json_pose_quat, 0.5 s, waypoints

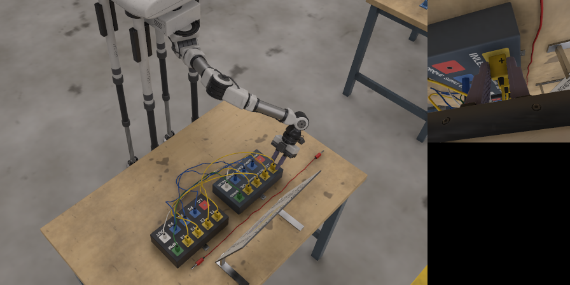R 872 -61 85, 1 -58 -82, 100 0 1, 23. Base. Camera 1512 -1082 1649, -45 45 -77, 70 72 1
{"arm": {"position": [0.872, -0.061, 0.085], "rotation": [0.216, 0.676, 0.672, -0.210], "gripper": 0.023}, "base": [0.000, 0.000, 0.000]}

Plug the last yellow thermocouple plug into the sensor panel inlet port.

{"arm": {"position": [0.872, -0.061, 0.086], "gripper": 0.039}}
